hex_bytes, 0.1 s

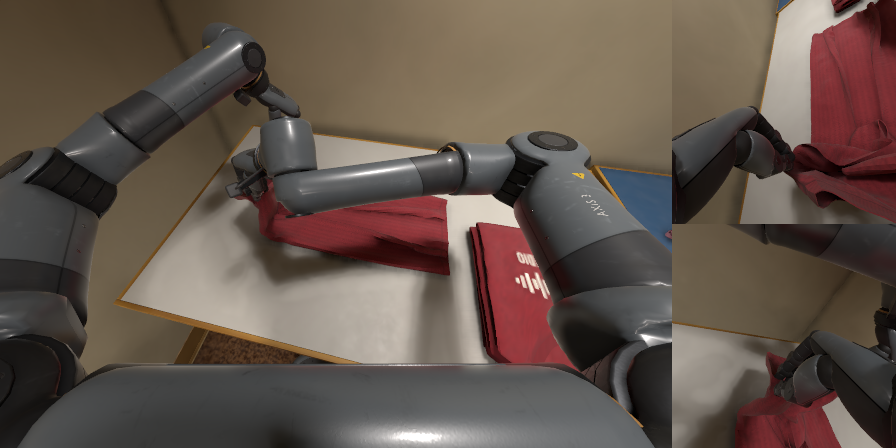R -184 370 344, -20 98 3, -65 -16 75, 0, tips 15 37 124, 24 52 125, 6 51 126, -13 47 121. L -142 366 546, -20 98 4, -91 -17 -39, 0, tips 15 -40 124, 23 -46 124, 6 -53 125, -13 -48 121. Base. Head 0 55. Camera 534, 0 82 57, 100 0 0

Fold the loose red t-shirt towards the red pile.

7B87887C47DC82780BFFF80080080080080080080080080080080080084C7807BC7D17E180CFEC800800800800800800800800800800800800800800800800800
